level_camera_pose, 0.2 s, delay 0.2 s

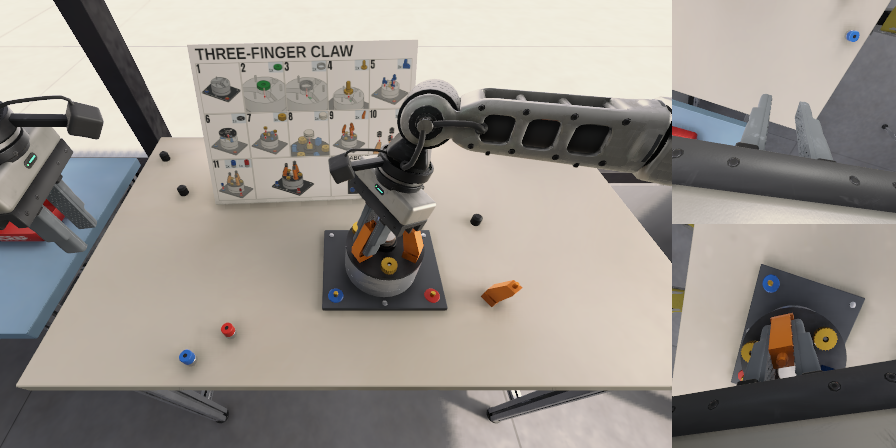R 47 385 271, -27 95 -15, -50 0 86, 17. L -314 296 223, 0 100 0, 16 0 -99, 26. Base. Head 0 52. Camera 495, 0 78 62, 100 0 0
R512596318473595485450500586017 L421574306500600500516500401026 B500500500 E500500

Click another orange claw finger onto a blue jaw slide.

R512601318474595485450500586000
